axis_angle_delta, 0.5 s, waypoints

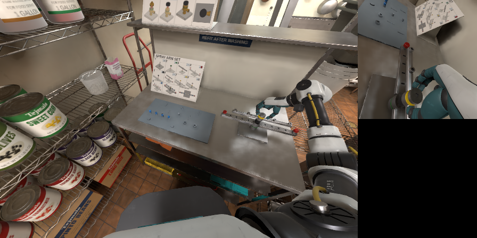R 469 -554 1024, 0 0 -100, 81 58 0, 37, tips 15 21 124, 24 73 126, 7 73 126, -10 40 66, -21 39 59. Base. Camera 70 -17 1525, 65 -8 -75, -13 -99 0

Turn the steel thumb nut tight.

position: 0.3 0.0 0.0; rotation: -0.01 0.00 1.00 27.1; gripper: 3.7; thumb: 0.0 0.0 0.0; index: 0.0 0.0 0.0; ring: 0.0 0.0 0.0; little: 0.0 0.0 0.0
base: 0.0 0.0 0.0
